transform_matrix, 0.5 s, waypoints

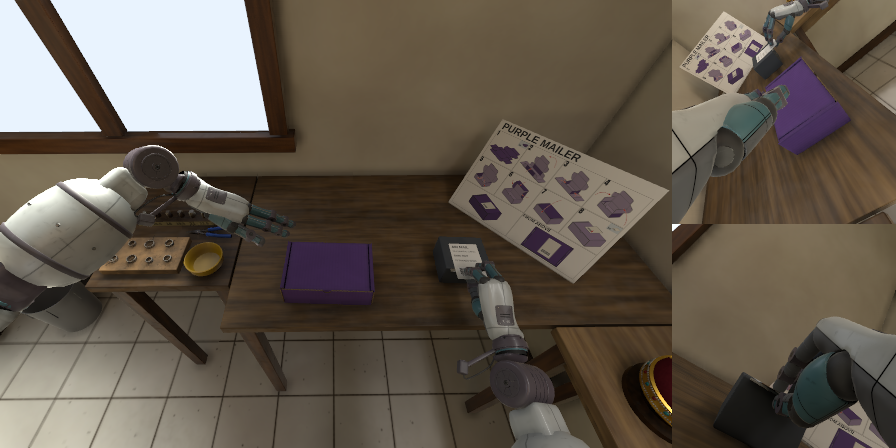R 522 -345 79, 85 -4 -53, 53 -2 85, 1, tips 22 50 152, 30 70 155, 6 71 155. L 605 243 149, 14 0 -99, -2 100 -1, 35, tips 73 -128 92, 38 -177 120, 6 -189 126. Base. Head 0 49. Camera 131 0 727, 66 0 -75, 0 -100 0
right matrix: 0.041 0.526 0.849 0.522 0.999 -0.018 -0.037 -0.345 -0.004 0.850 -0.527 0.079; gripper: 0.001; thumb: 0.022 0.050 0.152; index: 0.030 0.070 0.155; middle: 0.006 0.071 0.155
left matrix: -0.990 -0.017 0.143 0.605 -0.018 1.000 -0.004 0.243 -0.143 -0.007 -0.990 0.149; gripper: 0.035; thumb: 0.073 -0.128 0.092; index: 0.038 -0.177 0.120; middle: 0.006 -0.189 0.126
base: 0.000 0.000 0.000
head: -0.001 0.849

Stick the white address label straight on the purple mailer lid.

right matrix: 0.040 0.532 0.846 0.514 0.999 -0.018 -0.036 -0.346 -0.004 0.846 -0.532 0.090; gripper: 0.000; thumb: 0.023 0.057 0.150; index: 0.030 0.060 0.152; middle: 0.006 0.067 0.153
left matrix: -0.990 -0.017 0.143 0.605 -0.018 1.000 -0.004 0.242 -0.143 -0.007 -0.990 0.150; thumb: 0.072 -0.128 0.092; middle: 0.006 -0.190 0.126
